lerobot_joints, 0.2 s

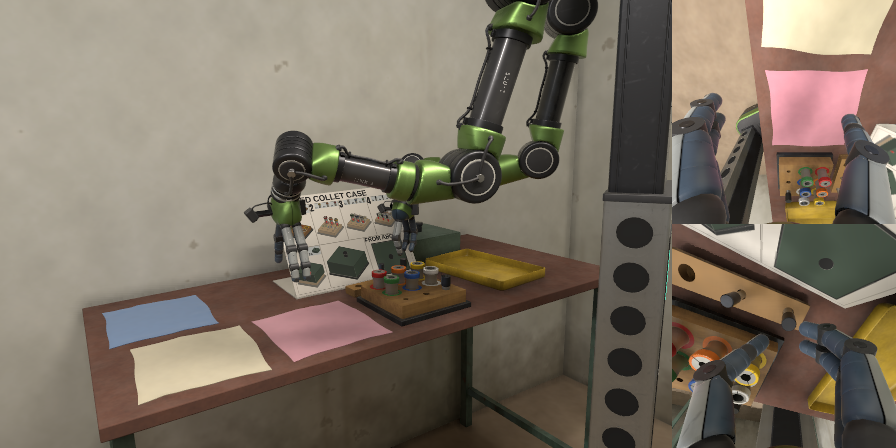R joints -18 4 89 39 -82 104, 464 -20 108, -1 1 -100, 4 -100 -1, 33, tips 0 -25 145, 12 25 146, -12 24 147. L joints 43 11 95 38 -93 111, 467 492 193, 0 0 -100, 85 -53 0, 126, tips 0 75 145, 12 -74 147, -12 -74 147. Torso joints 832. Base. Camera -179 1237 474, 56 -80 -20, -82 -57 -4
{"right_j1.pos": -18.3, "right_j2.pos": 3.8, "right_j3.pos": 89.0, "right_j4.pos": 39.2, "right_j5.pos": -81.8, "right_j6.pos": 104.4, "right_grip.pos": 26, "right_thumb_x.pos": 0.0, "right_thumb_y.pos": -25.5, "right_thumb_z.pos": 145.4, "right_index_x.pos": 11.5, "right_index_y.pos": 24.7, "right_index_z.pos": 146.3, "right_middle_x.pos": -11.5, "right_middle_y.pos": 24.5, "right_middle_z.pos": 147.0, "left_j1.pos": 43.4, "left_j2.pos": 10.7, "left_j3.pos": 94.7, "left_j4.pos": 38.4, "left_j5.pos": -92.6, "left_j6.pos": 110.9, "left_grip.pos": 100, "left_thumb_x.pos": 0.0, "left_thumb_y.pos": 75.2, "left_thumb_z.pos": 145.4, "left_index_x.pos": 11.5, "left_index_y.pos": -74.1, "left_index_z.pos": 146.5, "left_middle_x.pos": -11.5, "left_middle_y.pos": -74.1, "left_middle_z.pos": 146.5, "t1.pos": 832.3, "forward.pos": 0.0, "left.pos": 0.0, "turn_left.pos": 0.0}

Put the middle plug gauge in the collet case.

{"right_j1.pos": -17.6, "right_j2.pos": 4.7, "right_j3.pos": 84.4, "right_j4.pos": 39.4, "right_j5.pos": -79.3, "right_j6.pos": 101.5, "right_grip.pos": 26, "right_thumb_x.pos": 0.0, "right_thumb_y.pos": -25.2, "right_thumb_z.pos": 145.4, "right_index_x.pos": 11.5, "right_index_y.pos": 24.9, "right_index_z.pos": 146.2, "right_middle_x.pos": -11.5, "right_middle_y.pos": 24.4, "right_middle_z.pos": 147.0, "left_j1.pos": 43.5, "left_j2.pos": 10.7, "left_j3.pos": 94.8, "left_j4.pos": 38.4, "left_j5.pos": -92.6, "left_j6.pos": 110.9, "left_grip.pos": 100, "left_thumb_x.pos": 0.0, "left_thumb_y.pos": 75.2, "left_thumb_z.pos": 145.4, "left_index_x.pos": 11.5, "left_index_y.pos": -74.1, "left_index_z.pos": 146.5, "left_middle_x.pos": -11.5, "left_middle_y.pos": -74.1, "left_middle_z.pos": 146.5, "t1.pos": 832.3, "forward.pos": 0.0, "left.pos": -0.1, "turn_left.pos": 0.0}
